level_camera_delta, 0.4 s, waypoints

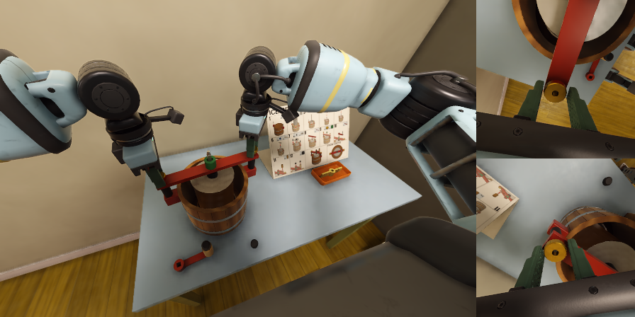R 42 306 348, 1 100 0, -32 1 -95, 36. L -195 305 244, 0 100 0, 46 0 -89, 35. Base. Head -18 45. Camera 549, 0 71 71, 100 0 0

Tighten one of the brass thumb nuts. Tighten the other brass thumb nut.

R500500500500500500488 L500500500500500500488 B500500500
